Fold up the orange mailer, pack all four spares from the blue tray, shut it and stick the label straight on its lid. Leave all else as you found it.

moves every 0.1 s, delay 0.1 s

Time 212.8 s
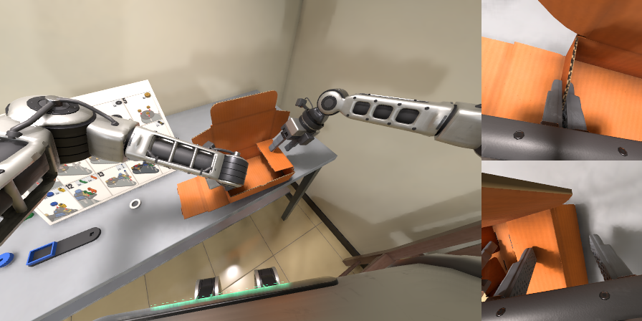C552 R531607346454588507583540539070e606542293 L480619326476584548590500544002e428542297 E492552

hold
R500501501
R499502500501500499491
R493503498506503497500
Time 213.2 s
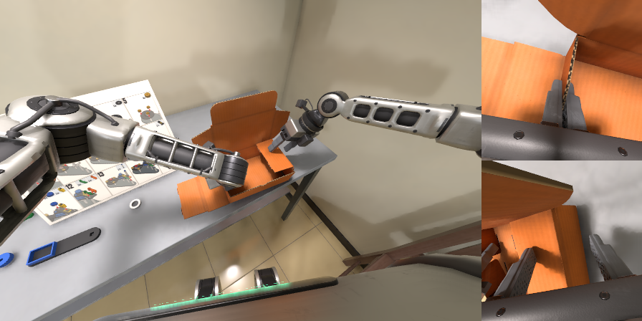C552 R531607346453588508583541538070e606542292 L480619326476584548590500544002e428542297 E492552

R488504496511506494491
R489505498514505493500
R494508502515503492496
R497511504515502491500
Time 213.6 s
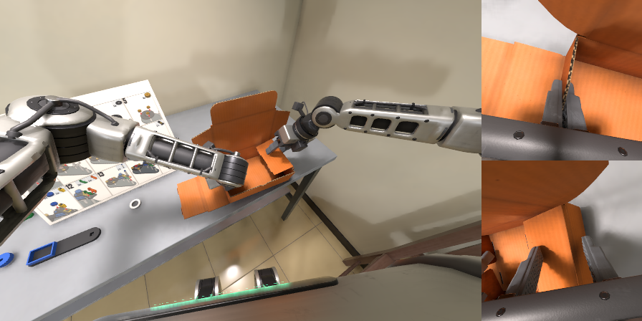C552 R527608345460589524588529538051e607542292 L480619326476584548590500544002e428542297 E492552

R498512505515502492494
R501513506515502492500
R501516506515501493491
R504518508515501493500
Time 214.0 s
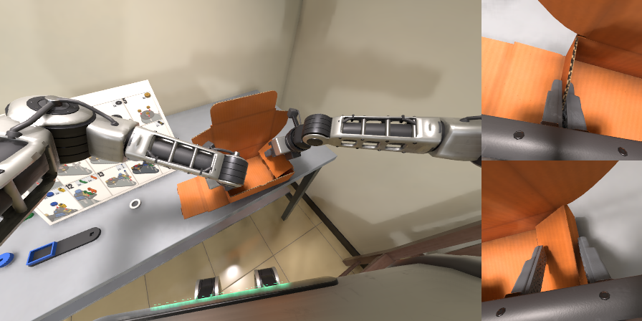C552 R526612346471585544591510540042e605545293 L480619326476584548590500544002e428542297 E492552

R506522508514501493500
R510524509509501492500
R513525509504501491491e494507503
R514524508
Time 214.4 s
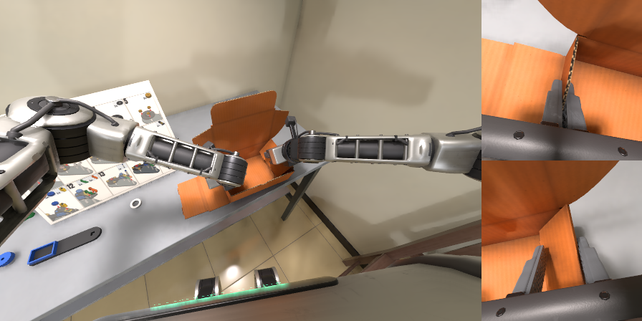C551 R526613348475575561591496541040e605550292 L480620327477584548590500544002e428542298 E492552

R514524508
hold
L500509501499500500511
L502505502
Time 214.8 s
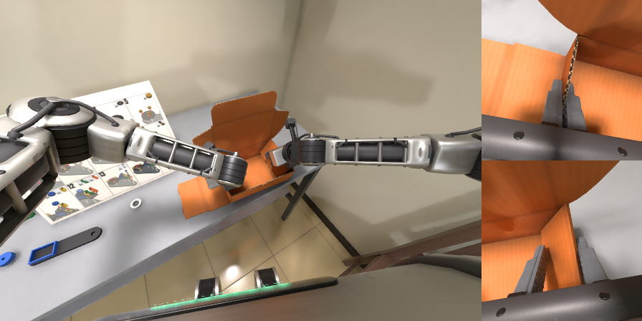C551 R527614348475574562590495543038e605550292 L480620327477584548590500544002e428543298 E492552

R512521508498504493492 L504497503
L507477501
L507459498500499500505e498477503
L500455495498500499500e491472501
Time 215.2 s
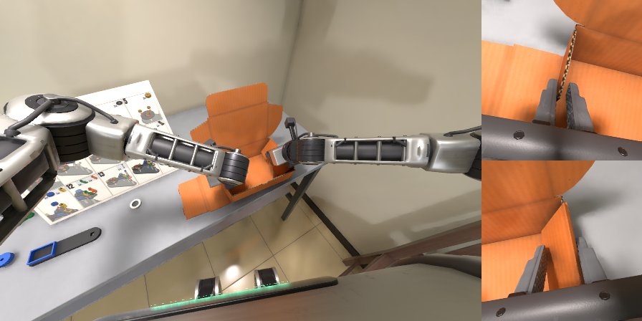C552 R527614349477575562591494542037e605550292 L482616326477585548590500543013e429541298 E492552

L492462492495500497516e480476497
R510519504 L481479490490501494500e466484491
R510518504499503495492 L473496488486502492516
L469504487484502491500
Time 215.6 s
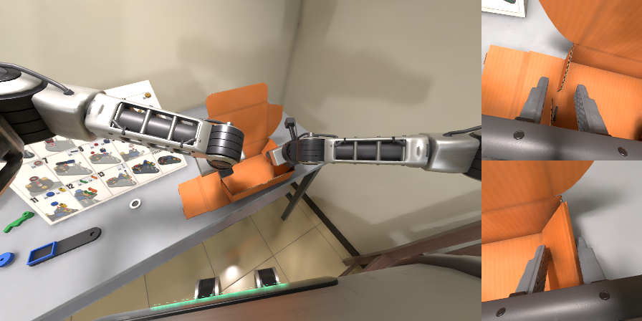C552 R527614349477575562591493542036e604550292 L479600322482589542590499543034e420531297 E492552

L469505486483502490516
L470505486483502490500
L470507486484502491511
L472518487485502492500
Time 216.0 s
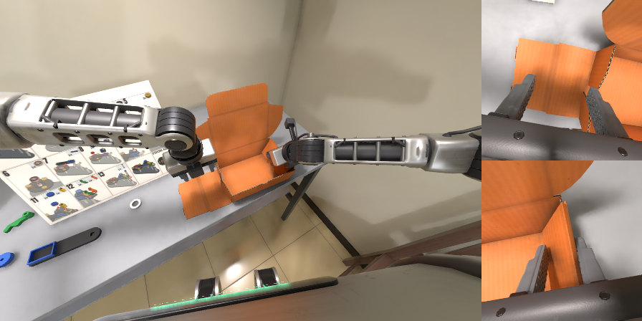C552 R528615349477575562591493542035e604550292 L466601315496598520591495541066e400531286 E492552

L477531489488501493500
L485544494493500496500e491519489
R508516503499502496492 L493548498497500499500e501519498
L498532501
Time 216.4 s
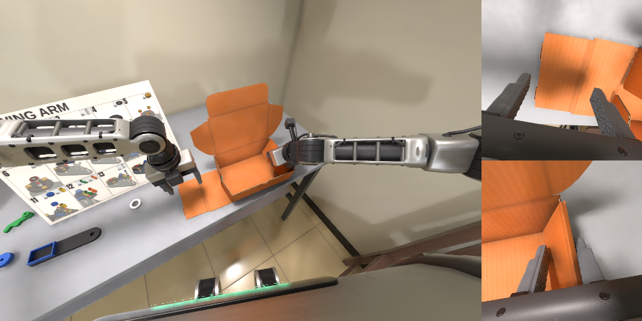C552 R528615349477575562591493542034e604550292 L456613310507600503591492540077e391537278 E492552

L500512501
R508515503499503496492
hold
hold
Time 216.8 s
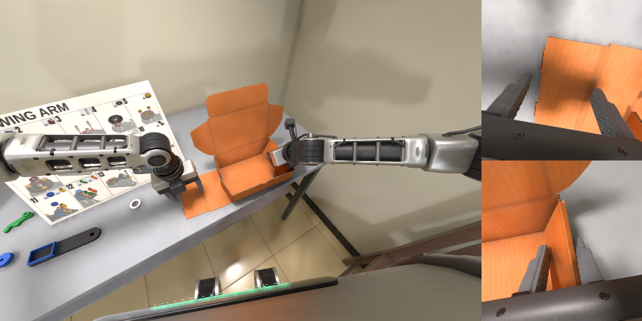C552 R528615349477575562590492542032e604550292 L455621310507600503591493540077e391541278 E492552

R507514503499503496492
hold
hold
R506513502500502496492
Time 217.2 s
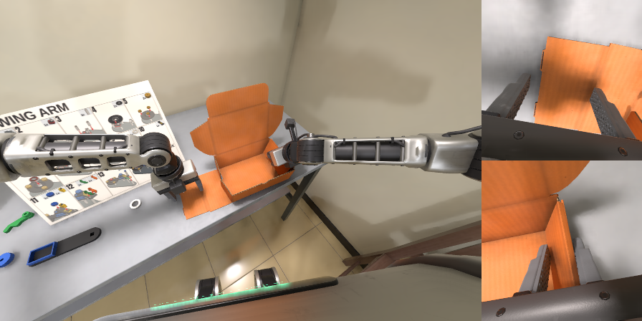C552 R528616349478575562591493542030e604550292 L455621310507600503591493540077e391541278 E492552

R506513502
hold
R506512502499503497492 L500500500
hold
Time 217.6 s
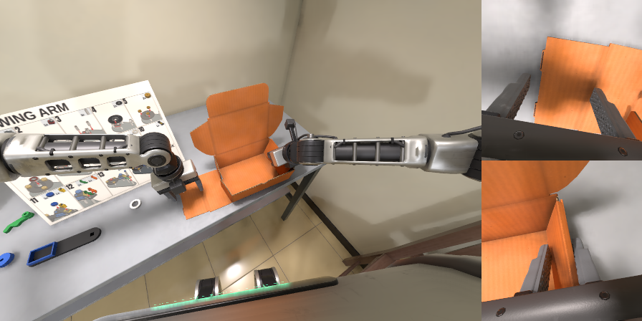C552 R529616349478575562590492542028e604550292 L455621310506600503591493540077e391541278 E492552

hold
R505512502500502496492
hold
R504511501
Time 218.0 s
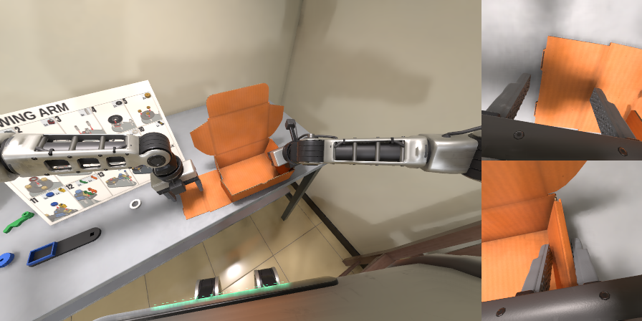C552 R529616349478575562591492542026e604550292 L455620309506600503591493540077e391541278 E492552

R504510501500502497492
R504507501
R504504501
R503503501500502497492
